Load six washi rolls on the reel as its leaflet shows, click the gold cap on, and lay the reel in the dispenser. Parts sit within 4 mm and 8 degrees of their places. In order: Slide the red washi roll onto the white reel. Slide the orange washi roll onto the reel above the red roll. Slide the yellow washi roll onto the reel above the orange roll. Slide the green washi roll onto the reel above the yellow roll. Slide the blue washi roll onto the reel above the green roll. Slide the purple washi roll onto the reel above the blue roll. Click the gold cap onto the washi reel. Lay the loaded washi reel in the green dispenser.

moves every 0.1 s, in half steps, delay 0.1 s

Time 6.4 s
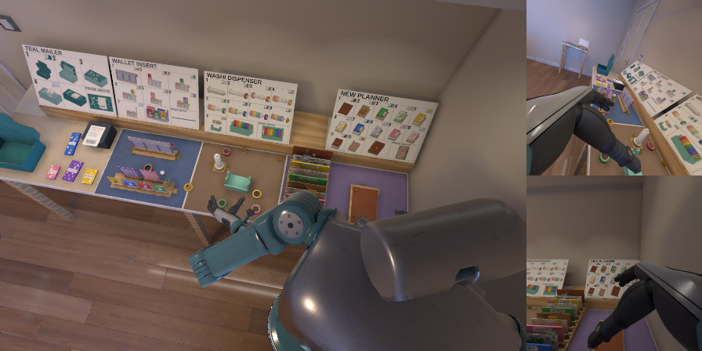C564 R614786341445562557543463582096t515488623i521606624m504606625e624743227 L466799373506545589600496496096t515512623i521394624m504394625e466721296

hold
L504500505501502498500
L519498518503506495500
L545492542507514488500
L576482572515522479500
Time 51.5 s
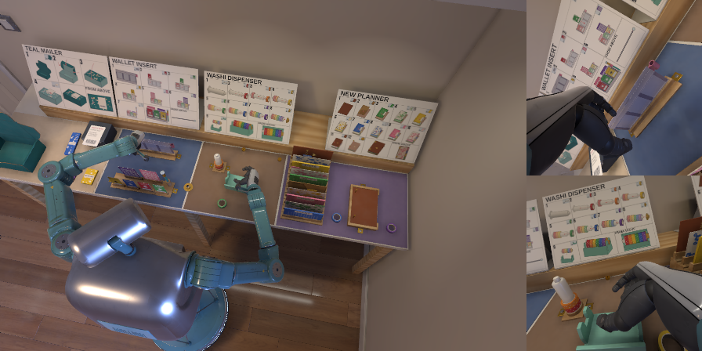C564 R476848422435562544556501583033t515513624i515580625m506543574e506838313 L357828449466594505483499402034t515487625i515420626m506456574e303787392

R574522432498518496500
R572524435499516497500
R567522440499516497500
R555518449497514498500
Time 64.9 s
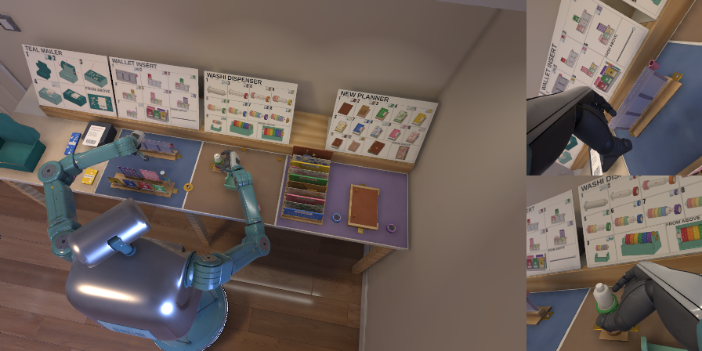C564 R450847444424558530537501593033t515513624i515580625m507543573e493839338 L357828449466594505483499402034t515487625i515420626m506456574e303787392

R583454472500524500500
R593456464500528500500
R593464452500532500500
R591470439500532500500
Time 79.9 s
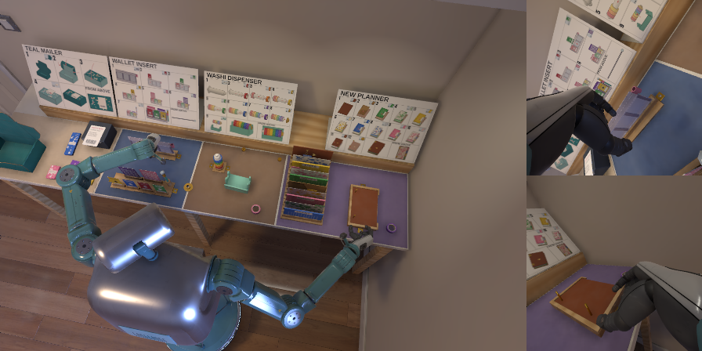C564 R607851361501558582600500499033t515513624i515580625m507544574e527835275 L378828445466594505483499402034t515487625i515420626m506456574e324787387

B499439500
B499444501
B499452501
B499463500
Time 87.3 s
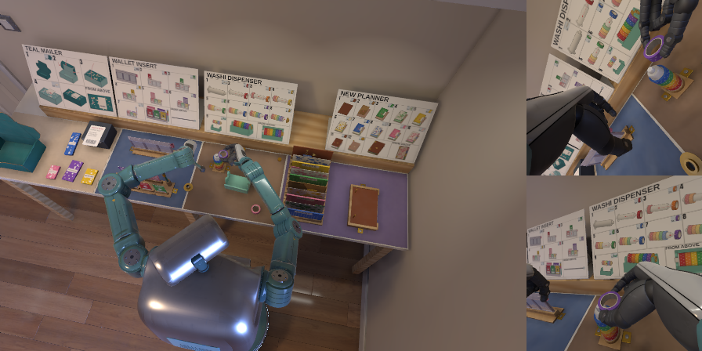C564 R453832443420558518522501597022t516521624i515571625m507545563e525828350 L416828436466594505483499401034t515487625i515420626m506456574e361787379

R470518515
R489510507502498501500
hold
R500500500500500500500
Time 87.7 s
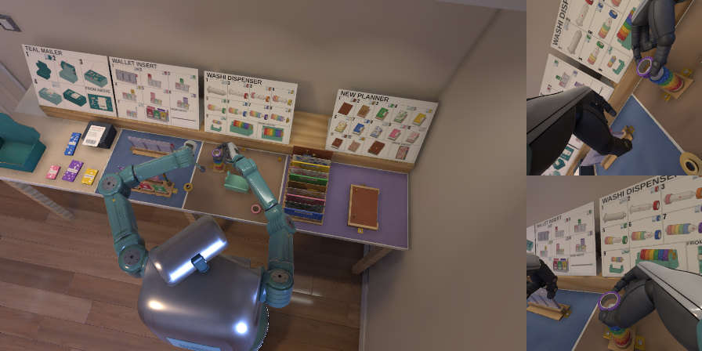C564 R447835445420558515518500598022t516521624i515571625m507545563e519825353 L416828437466594505483499401034t515487625i515420626m506456574e361787379

hold
R502502501
R501512498
R501524498
R501530498
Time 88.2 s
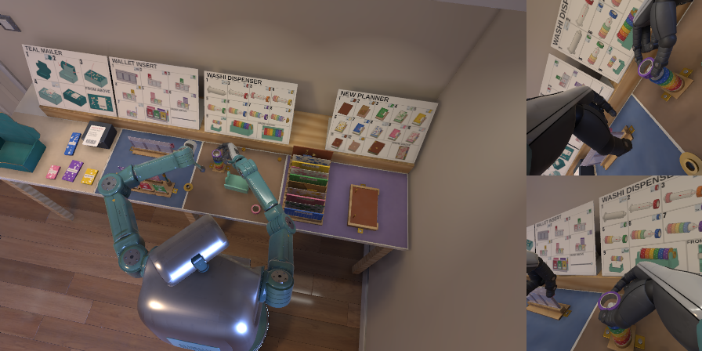C564 R447837445420558515518500598022t516521624i515571625m507545563e518826353 L416828436466594505483499401034t515487625i515420626m506456574e361787379

R500530500t501514497i501487497
R498522499t500505499i500496499
R500510500t500499500i500501500
R500504500t500499500i501501500
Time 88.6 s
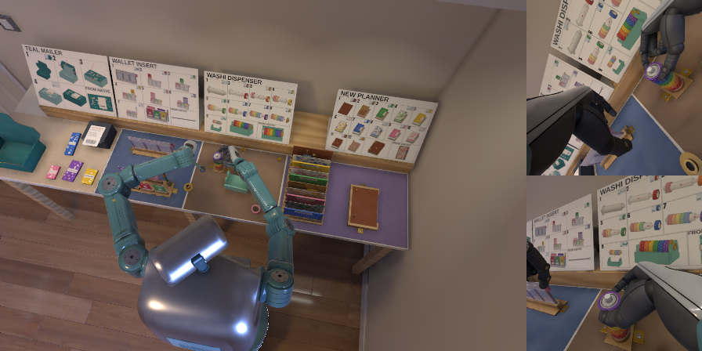C564 R447842445420558515518500598023t516520624i515572625m507545563e518828352 L416828437466594505483499401034t515487625i515420626m506456574e361787379

Rt500498500i501501500
R500500500t500498500i500502500
Rt500495500i500506500m500500502
Rt500494500i500507500m500499505
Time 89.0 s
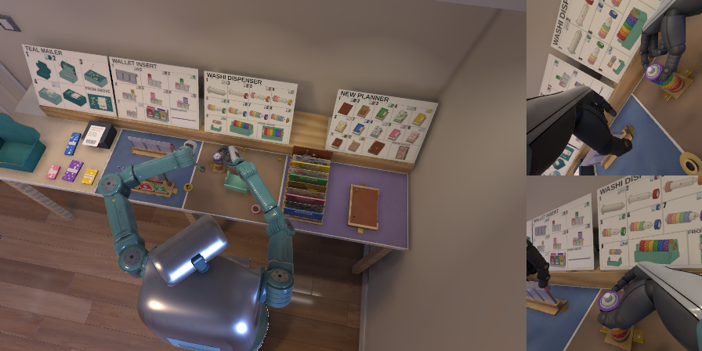C564 R447842445420558515518500598027t516518624i515574625m507545563e518828352 L416828436466594505483499401034t515487625i515420626m506456574e361787379

Rt500496500i500505500m500500506
Rt500499500m500500506
R508496498m500500506 L498502499501498498500
R524486495 L498506496503494495500
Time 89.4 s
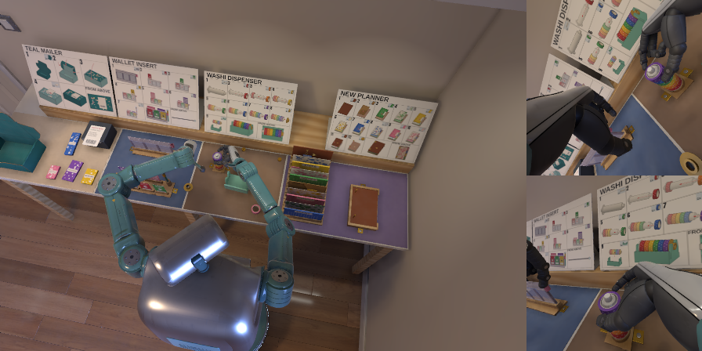C564 R447842445420558515518500598034t515513624i515580625m507544570e518828352 L416828436466594505483499401034t515487625i515420626m506456574e361787379

R549478491m500499503 L497510494505488487500
R574472488 L495516488508482482500
R593470482 L494520487510478478500
R606472481 L494522487511476477500
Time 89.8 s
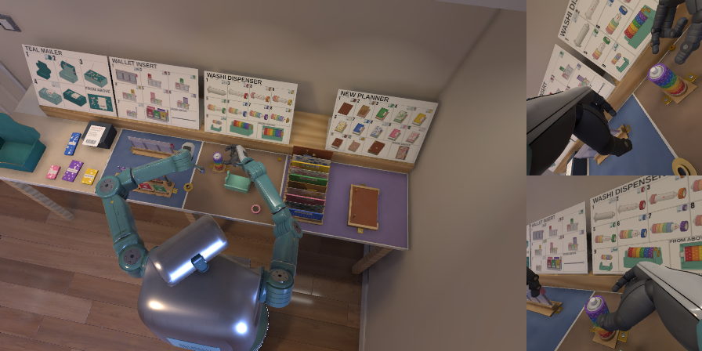C564 R459837443420558515518500598033t515513624i515580625m507543574e525828350 L415830435475597507493505400034t515487625i515420626m506456574e359789378

R612476479e585494473 L492522486512474475500t500495500i500506500
R612476479 L493522484513474473500t500489500i500511500
R612476479 L494522483512474472500t500495499i501505499
R611474481 L496522484511476474500t500499500i500502500
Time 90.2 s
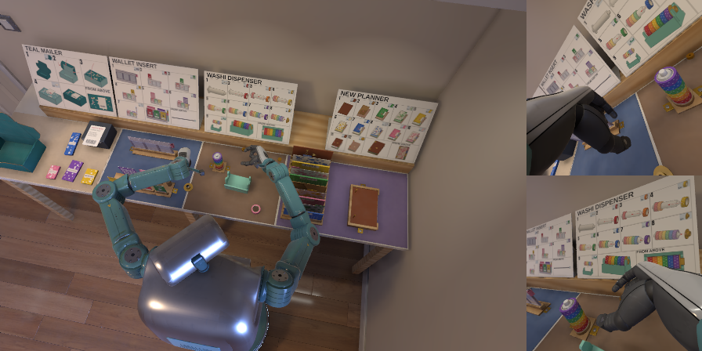C564 R482832439420558515518500598033t515513624i515580625m507543574e542828345 L414835432492599513513514402024t516480625i515427626m506456574e354794375

R609474480 L496524484512476475500t500497500i500503500
R602474480 L496524484512474475500t500496500i500505500
R586478483 L496524484511474474500t500488498i501512498m500500497
R564484489 L496524484511474474500t499500500i500501500m500500501
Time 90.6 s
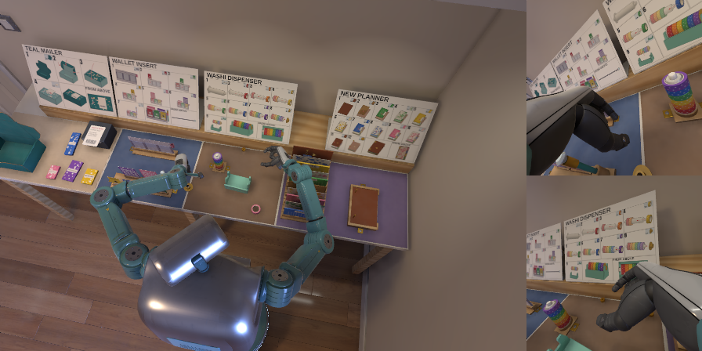C564 R504826435420558515518500598033t515513624i515580625m507543574e555825338 L414840429507597521534518408018t516477624i516431625m506456574e350800371

R538490494 L494526483512474475500t499501500m500500501e487520486
R515496497 L494526483512474475500
L495528481512474475500t500501500
L495528481512474475500
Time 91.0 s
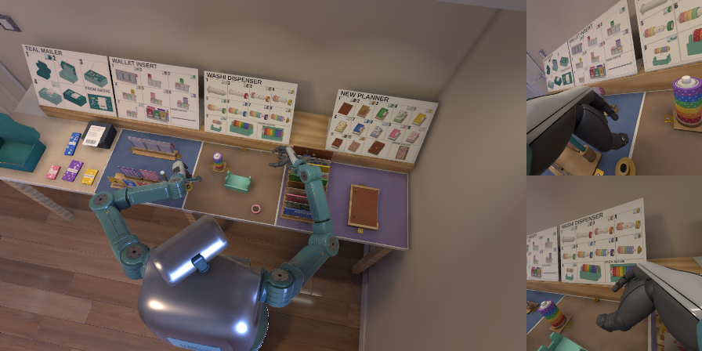C564 R511825434420558515518500598033t515513624i515580625m507543574e559823335 L413845426520593532554517417017t515476624i516431625m506456574e348804368

L495530481511474474500
L492532482511474474500
L490534481512474475500
L490536478512474475500
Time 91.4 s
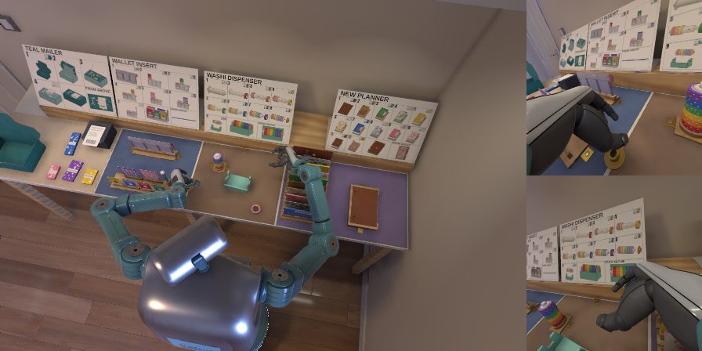C564 R511825434420558515518500598033t515513624i515580625m507543574e559823335 L412851422530585545571512431017t515476624i516431625m506456574e346811364

L490536478512476475500
L489536480511478477500
L489534482509480480500e497520482
L490528485506484485500e500514488
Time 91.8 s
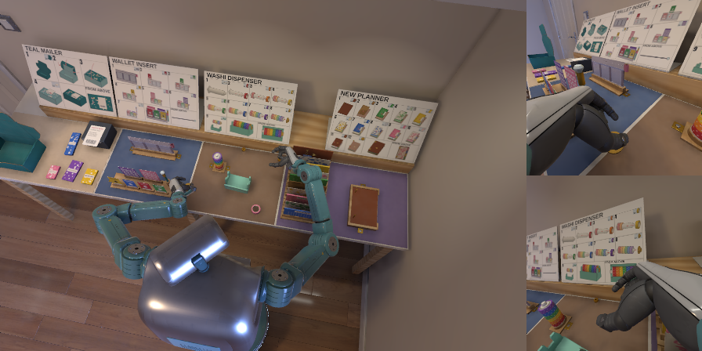C564 R511825434420558515518500598033t515513624i515580625m507543574e559823335 L410858418535574557583504445017t515476624i516431625m506456574e345817360

L494516490503490490500
L498508496
hold
hold
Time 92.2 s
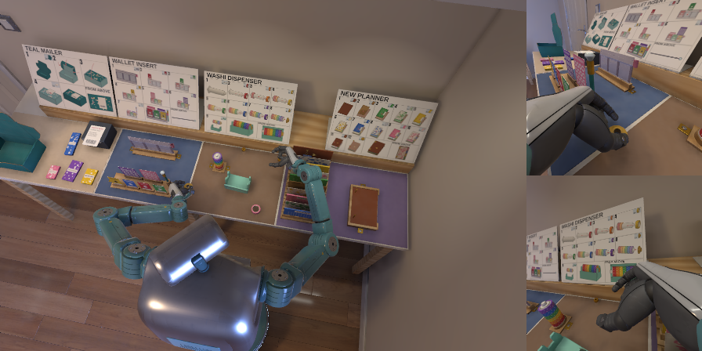C564 R511825434420558515518500598033t515513624i515580625m507543574e559823335 L409861417536571561586500450017t515476624i516431625m506456574e345819358

hold
L498508499
L497518498
L498524496
L499522497
hold
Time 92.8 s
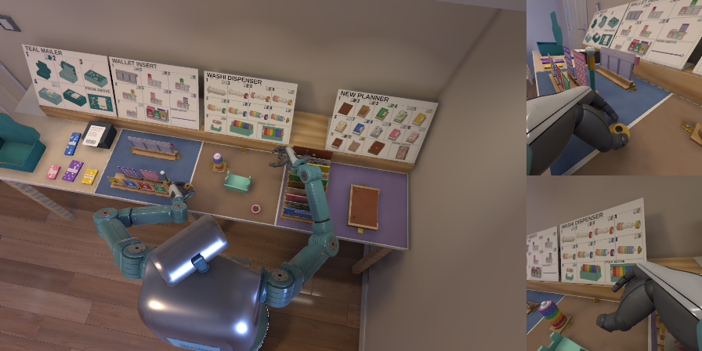C564 R511825434420558515518500598033t515513624i515580625m507543574e559823335 L409864416536571561586500450017t515476624i516431625m506456574e345821357

L500504500
hold
Lt500496500i499505500
hold
Lt500496500i500505500
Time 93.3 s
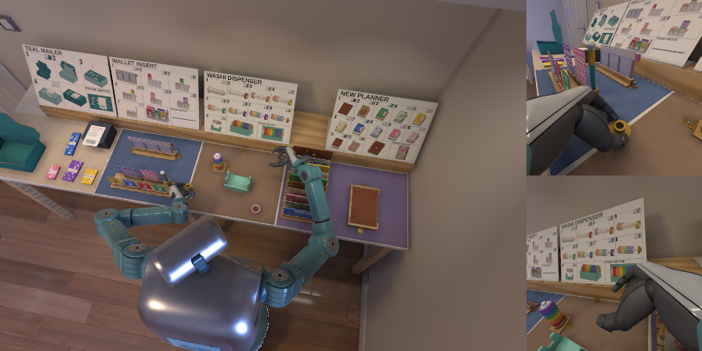C564 R511825434420558515518500598033t515513624i515580625m507543574e559823335 L409865416536571561586500450016t515476624i515431625m506456574e346821357

Lt500496500i501506500
Lt500499500i500503499
Lt501495499i501506498m500500498
Lt500496499m500500497
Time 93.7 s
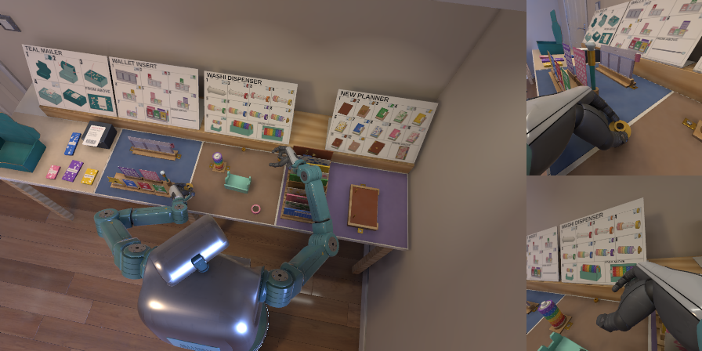C564 R511825434420558515518500598033t515513624i515580625m507543574e559823335 L409865416536571561586500450013t515474625i515435626m506456574e346821357

Lt500497499i501504499m500500497
Lm500500497
Lm500500497
hold
L502498501502502501500
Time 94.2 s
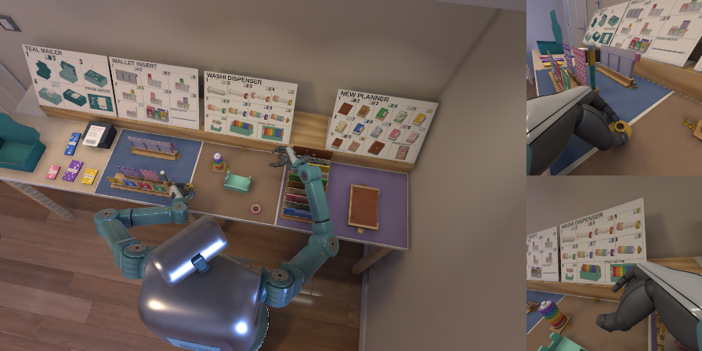C564 R511825434420558515518500598033t515513624i515580625m507543574e559823335 L409865416536571561586500450013t515474624i516436625m507456569e346821357

L502486504502504501500
L508470507500510500500
L519446515500518500500
L532426525500524500500
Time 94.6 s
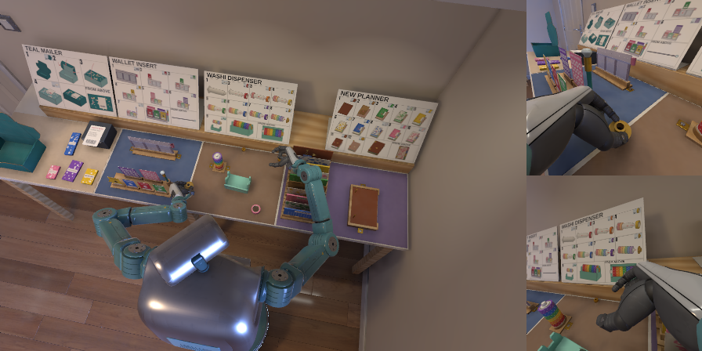C564 R511825434420558515518500598033t515513624i515580625m507543574e559823335 L410861417538571559584500445013t515474624i516436625m507456569e345820357

L541414537500530500500
L547412543500534500500
L552418551501536498500
L557426556501538498500
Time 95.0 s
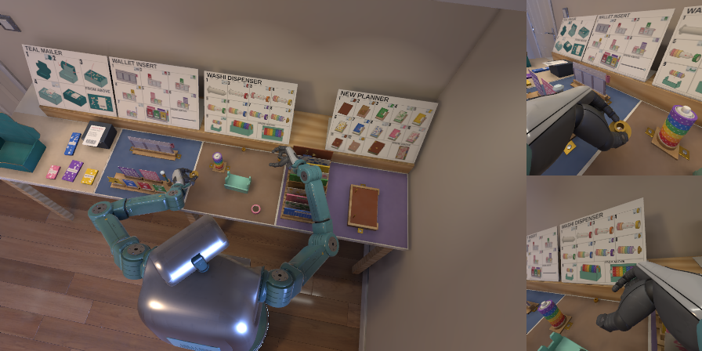C564 R511825434420558515518500598033t515513624i515580625m507543574e559823335 L420844425550571549570500428013t515474624i516436625m507456569e344813361

L566440561500538500500t500495499i500505499m500500499e525468537
L573452565500536500500t500494499m500500498e536472542
L576472565500534500500i500506499
L573490558501532498500i501506498m500500498
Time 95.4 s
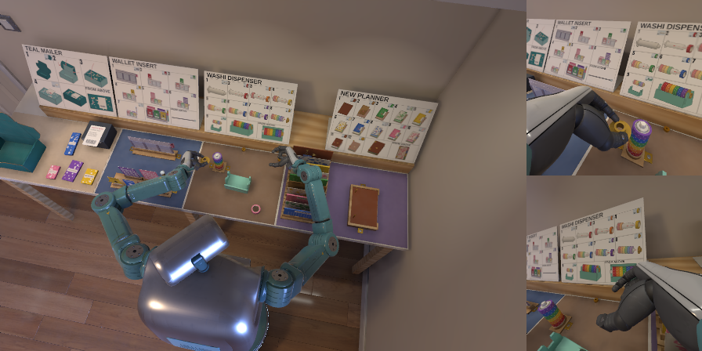C564 R511825434420558515518500598033t515513624i515580625m507543574e559823335 L434832437562571534548500412013t515474624i515436626m507456567e349806368

L556510544501524498500m500499498
L536520530500516500500
L517516514502508501500t501493499
Lt500495499i500504499
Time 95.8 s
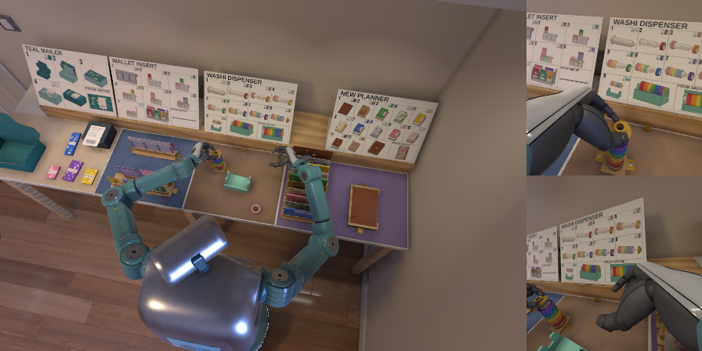C564 R511825434420558515518500598033t515513624i515580625m507543574e559823335 L445834445567571524534500406014t515474624i516436625m507455565e357806374

Lt500496499m500501501
Lm500501502
hold
L500504500
L498508499
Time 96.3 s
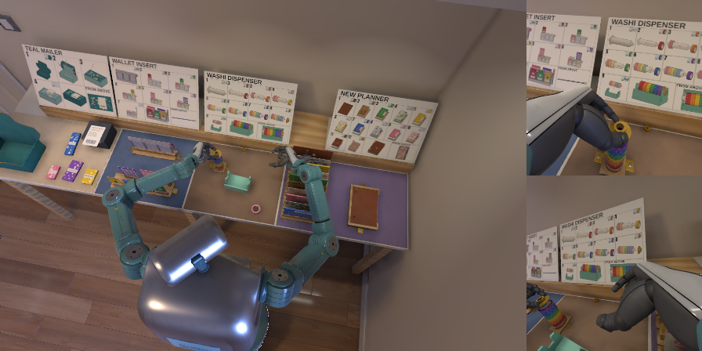C564 R511825434420558515518500598033t515513624i515580625m507543574e559823335 L445834445567571524534501406013t515474624i515436625m507456567e358807374

L498510499
L498512499
L500512500
L500512500
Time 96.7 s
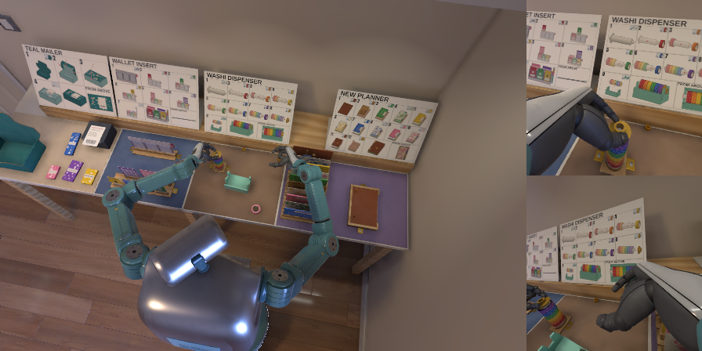C564 R511825434420558515518500598033t515513624i515580625m507543574e559823335 L445836445567571524534501406013t515474624i515436625m507456567e358808374

L500510500
hold
hold
L498512499
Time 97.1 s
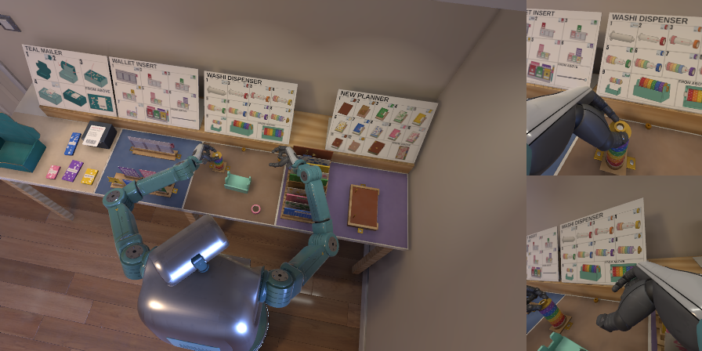C564 R511825434420558515518500598033t515513624i515580625m507543574e559823335 L445837445567570524534501406013t516474624i515436625m507456567e358809373

L498520499
L498528499
L498534499497500501500t499495499e499506497
L498534499i500505499
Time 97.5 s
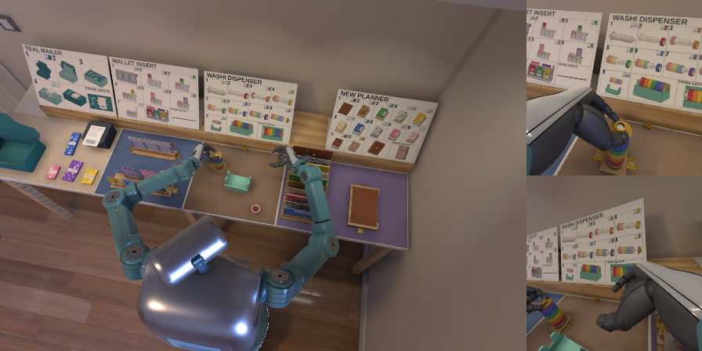C564 R511824433420558515518500598033t515513624i515580625m507543574e559823335 L444838445567570525533502406013t517474624i516436625m507456567e357809373

Lt497494499m500500499
Lt496493499i500506499
Lm500499498
hold
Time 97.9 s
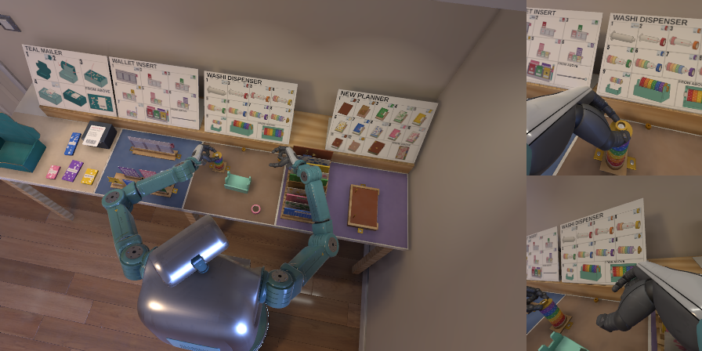C564 R511825433420558515518500598033t515513624i515580625m507543574e559823335 L444838445568569525533502406013t519475625i516437625m507456566e357809373

L501526498
L503518499
L503508499
L503498499
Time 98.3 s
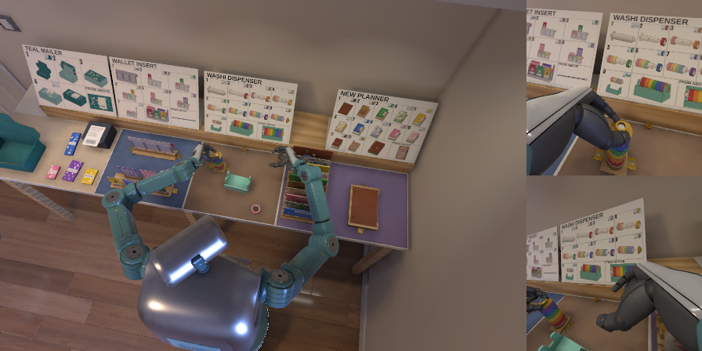C564 R511825433420558515518500598033t515513624i515580625m507543574e559823335 L444838445567570525534502406014t519475625i516437625m507455565e357809373

L503494499t497495499i500503499
Lt498502500i499495500m500500502
L502496501t499511500i500486500m499501507
Lt500514500i500483500m500501505
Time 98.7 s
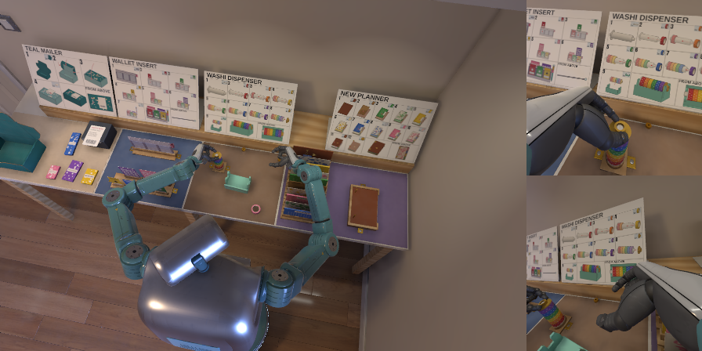C564 R511825434420558515518500598033t515513624i515580625m507543574e559823335 L444837445567570524534500406015t515475625i515434625m507455566e357808373

Li500488500m500500503
Lm500500504
hold
hold
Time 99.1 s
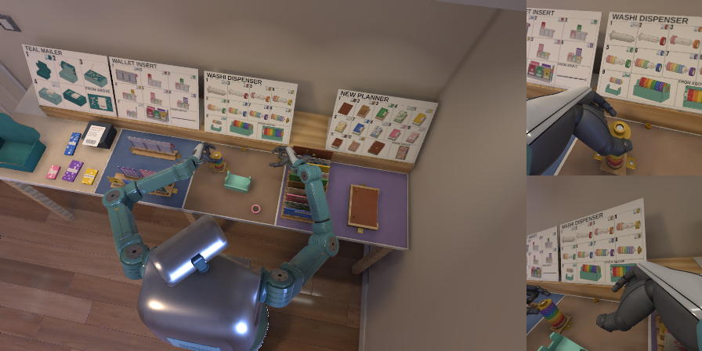C564 R511825434420558515518500598033t515513624i515580625m507543574e559823335 L444837445567570524533500406034t515487625i515419625m506456572e358808373

hold
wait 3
L501508498502498497500
L499518497502498492500
L499532497505494484500
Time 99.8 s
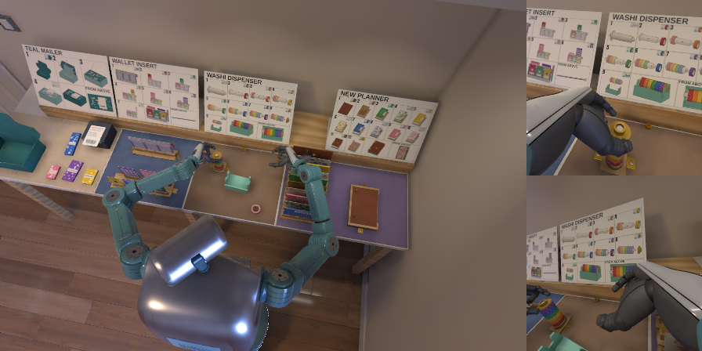C564 R511825434420558515518500598033t515513624i515580625m507543574e559823335 L445838445567570525534501406035t515488625i515419625m506456574e358808373

L498542499508492479500
L499548497510492475500
L499548497509492477500e500550472
L499538497507492483500e503540479
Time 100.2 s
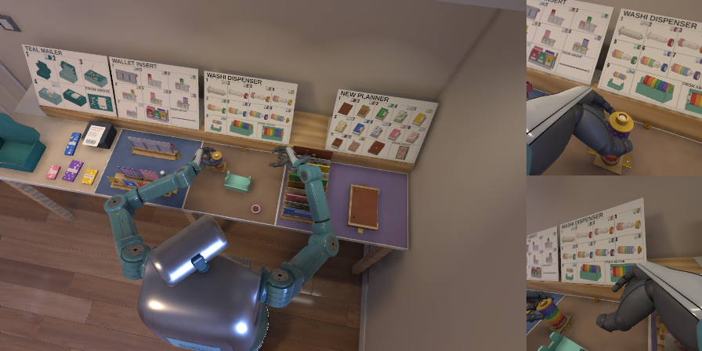C564 R511825434420558515518500598033t515513624i515580625m507543574e559823335 L445845445575559531538500408035t515488625i515419625m506456574e357817368

L501526498505496487500t500495500i500503500e503528483
L501514498t500493500i500505500
Li500505500
L500502500t500495500i500505500
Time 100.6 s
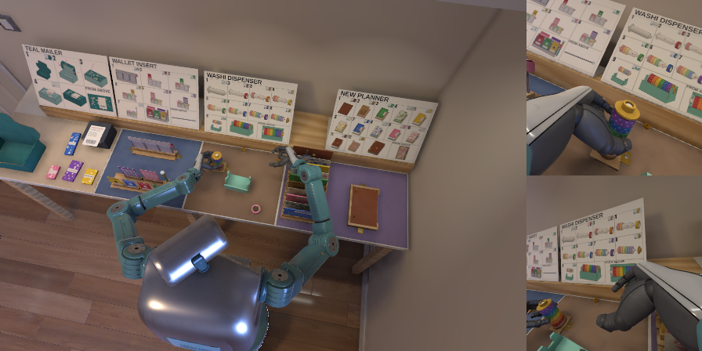C564 R511825434420558515518500598033t515513624i515580625m507543574e559823335 L445851445579550535541500409030t515484625i515422625m506456574e357823365

Lt500496500i500505500
R500500500 Lt500496500i500505500
Lt500496499
Lt500487497i501513497m500500497
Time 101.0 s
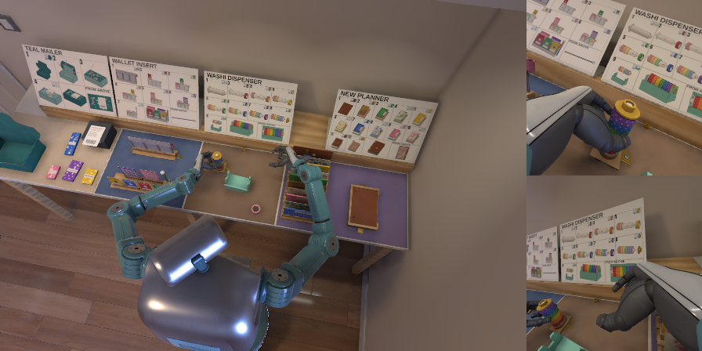C564 R511825434420558515518500598033t515513624i515580625m507543574e559823335 L445851445579550535541500409024t516481625i515426626m506456574e357823365

L500492500t501479494i502521494
L500476500t502477494i503523493m500500497
L500462500499502506500t502476494i503523494m500500497
L503458499497506517500m500500497
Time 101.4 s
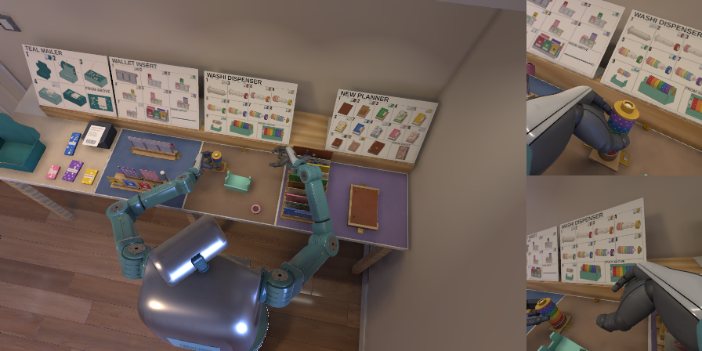C564 R511825434420558515518500598033t515513624i515580625m507543574e559823335 L445848445579551535541500409022t515479624i515428625m506456571e357823365

L508460498498510527500m500500497
L512462495497514533500m500500497
L517466491496514535500
L521468487494514534500m500500497e519448534
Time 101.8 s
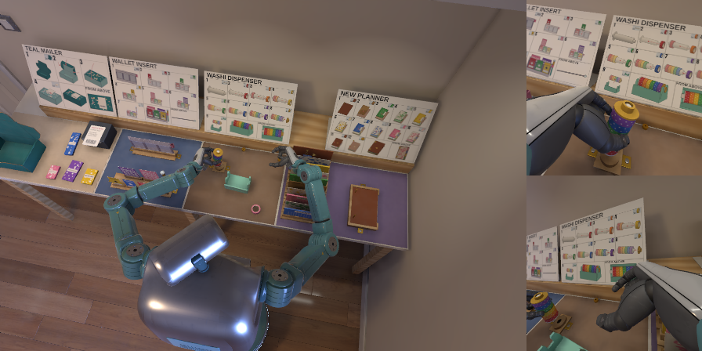C564 R511825434420558515518500598033t515513624i515580625m507543574e559823335 L446840444570566528534505406022t515479624i515428625m506456567e357814370

L525470485493514535500
L525472485495516536500m500500497
L529478482495516536500
L529482482496514535500
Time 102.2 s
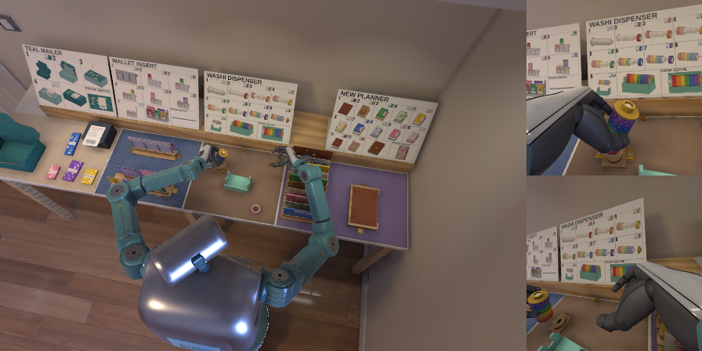C564 R511825434420558515518500598033t515513624i515580625m507543574e559823335 L451835440553583519521509403022t515479624i515428625m506456564e362804377

L529486482496514535500m500499499
L530490480496514535500
L530496480495514536500
L533500480495514536500e556466519
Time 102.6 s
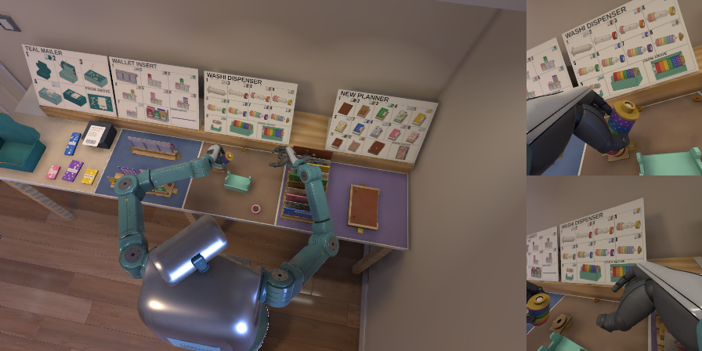C564 R511825434420558515518500598033t515513624i515580625m507543574e559823335 L456833436532594512509509401022t515479624i515428625m506455563e372797382

L533504480496514535500
L533508480494514534500
L530512480494516534500
L530516480495516536500
